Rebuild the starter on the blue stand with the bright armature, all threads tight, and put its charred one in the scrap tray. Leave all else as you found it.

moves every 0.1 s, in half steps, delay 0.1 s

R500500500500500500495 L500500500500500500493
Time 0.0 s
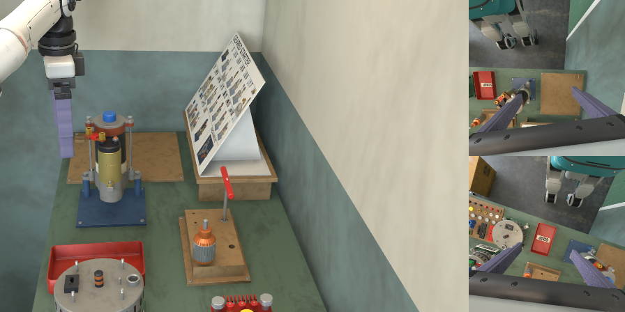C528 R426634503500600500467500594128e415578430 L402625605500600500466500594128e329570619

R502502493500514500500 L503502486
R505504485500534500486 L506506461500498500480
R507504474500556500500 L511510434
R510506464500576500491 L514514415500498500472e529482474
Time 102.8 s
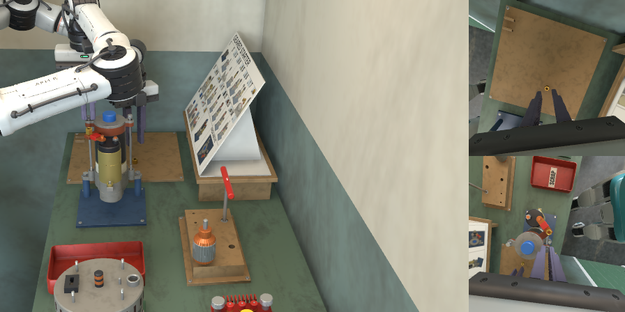C528 R422654573500600500402500481009e453599505 L441697626500600500582500557026e370605624

hold
hold
hold
hold
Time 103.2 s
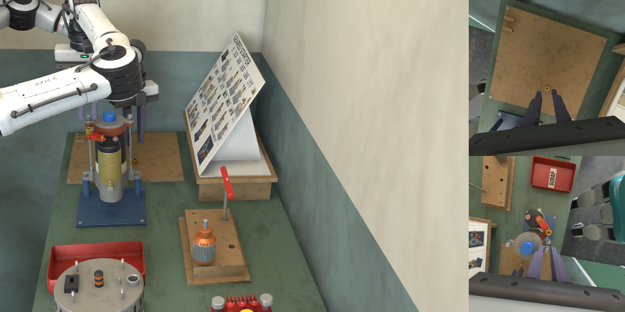C528 R422654572500600500402500480019e452599505 L441697626500600500582500557026e370605624

R500500500500510500500
R500500500500550500500
R500498500500592500500
R500498500500610500500
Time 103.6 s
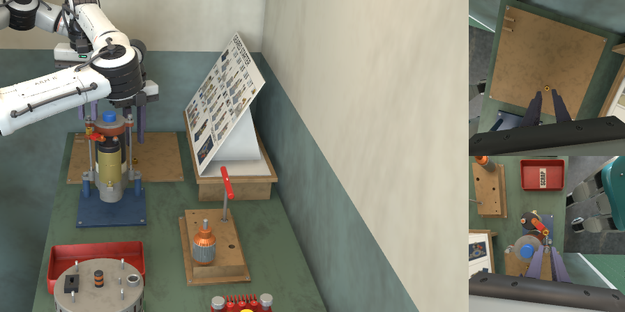C528 R422654572500600500400500506019e452598505 L441697626500600500582500557026e370605624

R500500500500614500500
R500500500500616500500
R500500500499616498500e495478498
R500500500500614500500
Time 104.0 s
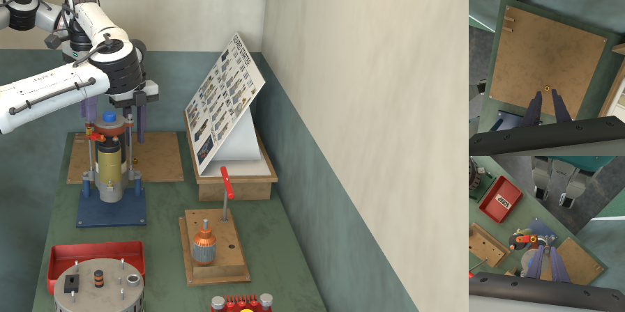C528 R422654572500600500440500580019e452596504 L441697626500600500582500557026e370605624

R500500500500614500500
R501500502500616500500
R500500500500616500500e493476494
R500498500502616499500
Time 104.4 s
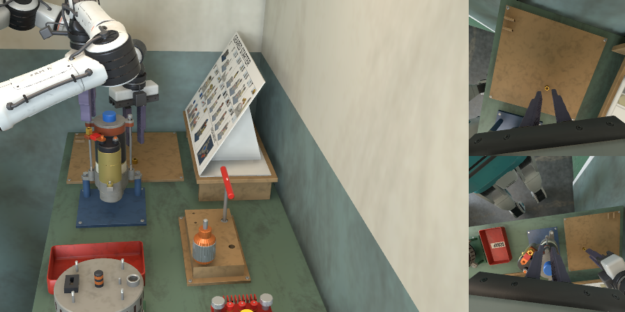C528 R422654572500600499523501597019e451591504 L441697626500600500582500557026e370605624

R500498500502614499500
R500500500500614500500
R500500500500616500500
R498500501500616500500
